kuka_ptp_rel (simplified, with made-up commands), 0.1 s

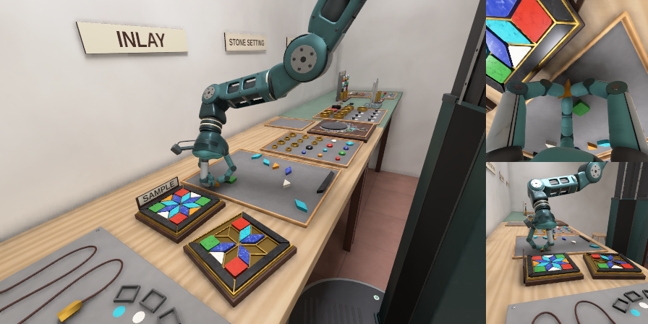R joints 11 22 55 40 -86 75, 482 -9 19, 0 0 -100, -4 -100 0, 13, tips 0 -14 136, 13 8 137, -13 7 136. Torso joints 811. Base. Camera 226 534 352, 27 -87 -41, -96 -27 -5

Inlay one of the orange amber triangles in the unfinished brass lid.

PTP_REL {A1 -0.90, A2 -1.21, A3 3.24, A4 -0.14, A5 -1.85, A6 1.25}
GRIP(0.0)
